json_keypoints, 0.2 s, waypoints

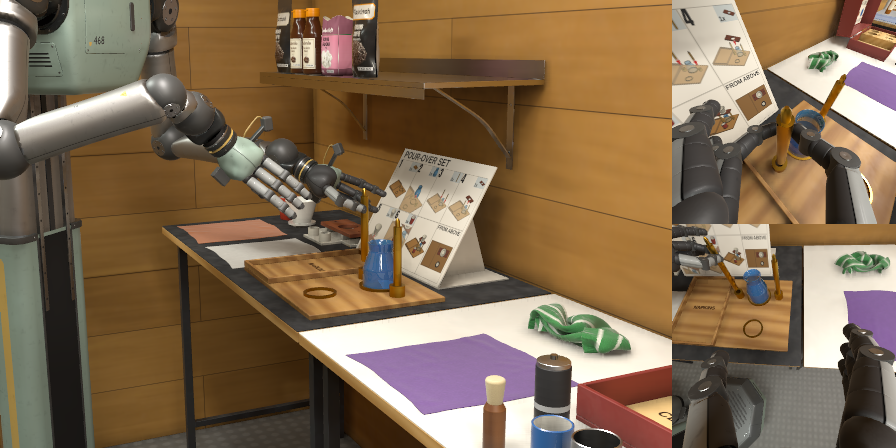R 550 -98 1055, 44 55 -71, 79 -62 1, 126, tips 0 -75 145, 23 74 147, 0 74 147, -23 74 147. L 596 253 979, 88 -6 -46, -7 -100 0, 11, tips 0 16 144, 23 -78 145, 0 -13 146, -23 -83 144. Base. Camera 1241 -1574 1333, -36 91 -20, 93 36 -1
{"right": {"points": [497.1, -164.8, 1140.2, 492.2, -53.3, 1054.8, 607.3, -143.3, 1055.8], "thumb": [0.0, -75.3, 145.1], "index": [23.0, 73.7, 146.7], "middle": [0.0, 73.7, 146.7], "ring": [-23.0, 73.7, 146.7]}, "left": {"points": [490.4, 260.4, 1034.3, 595.3, 237.2, 978.6, 597.5, 268.1, 978.6], "thumb": [0.0, 15.6, 143.9], "index": [23.0, -77.6, 144.8], "middle": [0.0, -13.1, 145.9], "ring": [-23.0, -82.9, 143.7]}, "base": [0.0, 0.0, 0.000]}

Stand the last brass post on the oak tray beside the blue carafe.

{"right": {"points": [497.5, -164.9, 1140.0, 492.6, -53.5, 1054.7, 607.7, -143.5, 1055.5], "index": [23.0, 73.6, 146.8], "middle": [0.0, 73.6, 146.8], "ring": [-23.0, 73.6, 146.8]}, "left": {"points": [490.8, 260.9, 1032.3, 596.0, 243.3, 976.3, 597.5, 263.5, 976.4], "thumb": [0.0, -0.5, 136.3], "index": [23.0, -77.7, 144.7], "middle": [0.0, 13.8, 131.7], "ring": [-23.0, -88.1, 140.0]}}
